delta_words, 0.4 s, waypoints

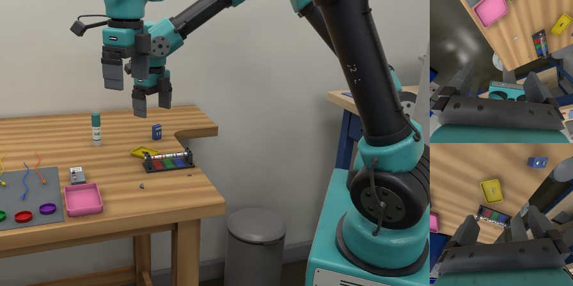R -156 378 1191, 1 100 0, 54 0 84, 94. L -171 226 912, 0 100 0, 34 0 94, 94. Camera 513, 2 37 93, 100 -4 0

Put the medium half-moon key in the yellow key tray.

done
